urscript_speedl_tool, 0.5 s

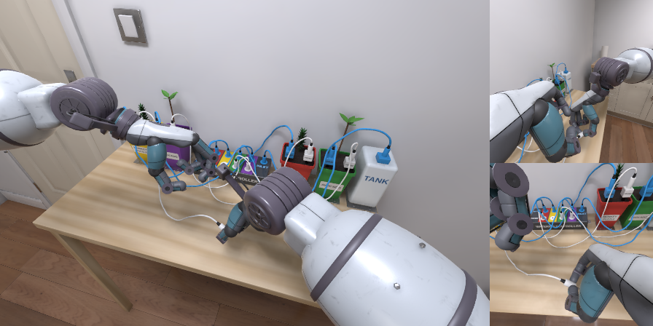R -36 495 315, -58 81 -12, 42 42 80, 0, tips 23 44 132, 27 70 135, 9 54 80. L -101 356 341, 35 85 -39, -88 15 -46, 13, tips 24 -34 133, 26 -82 135, 9 -54 93. Base. Camera 578, 1 65 76, 100 -2 0

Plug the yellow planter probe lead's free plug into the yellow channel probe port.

speedl(in_tool([0.061, -0.038, -0.004, 0.60, 0.60, -0.02]), a=5) # right
rq_move(254) # right
set_thumb([0.000, 0.000, 0.000]) # right
set_index([0.000, 0.000, 0.000]) # right
set_middle([0.000, 0.004, -0.003]) # right
speedl(in_tool([-0.018, -0.010, 0.093, 0.02, 0.10, 0.02]), a=5) # left
rq_move(226) # left
set_thumb([0.000, 0.000, 0.000]) # left
set_index([0.000, 0.000, 0.000]) # left
set_middle([0.000, 0.000, 0.000]) # left
set_base([0.000, 0.000, 0.000])
